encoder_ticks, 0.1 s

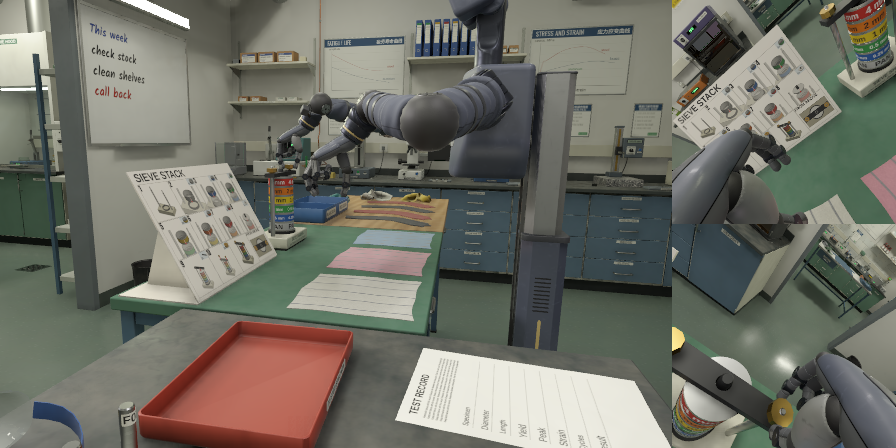R joints 83 32 -76 89 -126 79 -123, 652 -130 1072, 0 1 -100, 100 -1 0, 14, tips 11 26 124, 18 65 125, 6 45 69, -10 42 62, -22 41 56. L joints 51 73 -51 144 51 -83 65, 409 248 1032, 0 0 -100, -100 1 0, 55, tips 15 -12 124, 24 -82 126, 6 -82 125, -10 -41 66, -22 -39 59. Torso joints 742. Base. Camera 117 1311 1150, 25 -95 -18, -97 -25 1
2995,2415,1187,3061,609,2950,643,14,11,26,124,18,65,125,6,45,69,-10,42,62,-22,41,56,2624,2883,1465,3683,2624,1105,2790,55,15,-12,124,24,-82,126,6,-82,125,-10,-41,66,-22,-39,59,742,0,0,2048

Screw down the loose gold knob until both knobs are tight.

2996,2414,1187,3064,610,2954,646,0,16,30,123,16,62,124,6,45,69,-10,42,62,-21,41,55,2624,2886,1465,3684,2624,1107,2791,55,16,-12,124,24,-82,126,6,-82,125,-10,-41,66,-21,-39,59,742,0,0,2048
